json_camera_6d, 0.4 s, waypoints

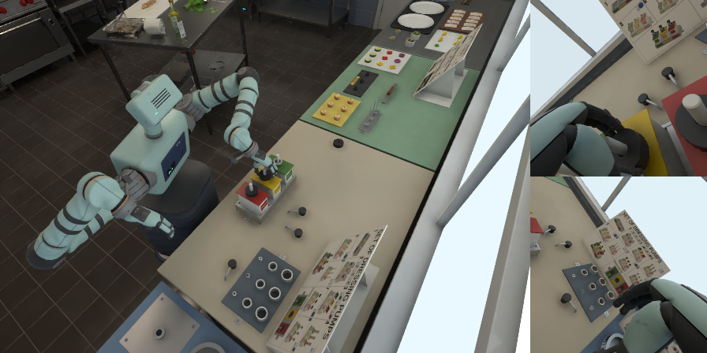R -301 155 833, 6 63 77, 94 21 -25, 57, tips 12 5 104, 20 74 105, 5 74 105. L 1 -9 1147, 6 63 77, -97 -15 20, 42, tips 13 -11 104, 20 -65 105, 6 -65 105. Base. Camera 1019, -7 -64 -77
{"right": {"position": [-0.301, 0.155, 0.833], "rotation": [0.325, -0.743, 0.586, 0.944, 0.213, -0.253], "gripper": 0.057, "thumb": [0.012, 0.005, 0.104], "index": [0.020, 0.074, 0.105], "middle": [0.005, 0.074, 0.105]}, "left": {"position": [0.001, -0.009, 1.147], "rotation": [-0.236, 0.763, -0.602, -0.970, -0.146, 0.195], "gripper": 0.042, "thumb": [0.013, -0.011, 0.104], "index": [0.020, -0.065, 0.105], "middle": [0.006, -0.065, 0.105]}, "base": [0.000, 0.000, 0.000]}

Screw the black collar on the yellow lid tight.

{"right": {"position": [-0.301, 0.155, 0.833], "rotation": [0.325, -0.741, 0.587, 0.944, 0.213, -0.253], "gripper": 0.057, "thumb": [0.012, 0.004, 0.105], "index": [0.020, 0.074, 0.105], "middle": [0.005, 0.074, 0.105]}, "left": {"position": [0.000, -0.010, 1.149], "rotation": [-0.894, 0.379, -0.237, -0.443, -0.675, 0.590], "gripper": 0.027, "thumb": [0.014, -0.031, 0.101], "index": [0.019, -0.055, 0.103], "middle": [0.005, -0.054, 0.103]}, "base": [0.000, 0.000, 0.000]}
